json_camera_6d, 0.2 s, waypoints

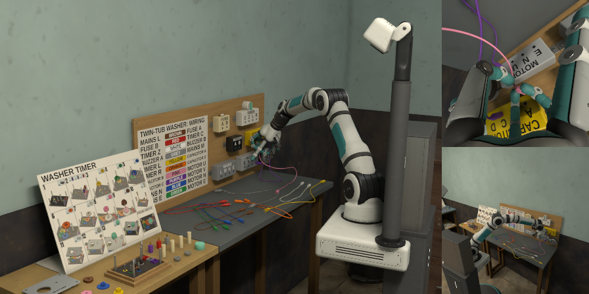R 174 17 2540, -48 72 50, -67 -67 33, 18, tips 0 -16 131, 112 -36 130, 10 13 133, -11 14 133, -113 -37 129. Base. Camera 721, 0 -97 -22
{"arm": {"position": [0.174, 0.017, 2.540], "rotation": [-0.572, 0.179, -0.801, -0.669, -0.667, 0.328], "gripper": 0.018, "thumb": [0.000, -0.016, 0.131], "index": [0.112, -0.036, 0.130], "middle": [0.010, 0.013, 0.133], "ring": [-0.011, 0.014, 0.133], "little": [-0.113, -0.037, 0.129]}, "base": [0.000, 0.000, 0.000]}

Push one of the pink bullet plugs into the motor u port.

{"arm": {"position": [0.180, 0.013, 2.535], "rotation": [-0.572, 0.178, -0.801, -0.663, -0.675, 0.324], "gripper": 0.018, "thumb": [0.000, -0.017, 0.133], "index": [0.114, -0.037, 0.128], "middle": [-0.014, 0.011, 0.117], "ring": [0.013, 0.012, 0.119], "little": [-0.112, -0.037, 0.129]}, "base": [0.000, 0.000, 0.000]}
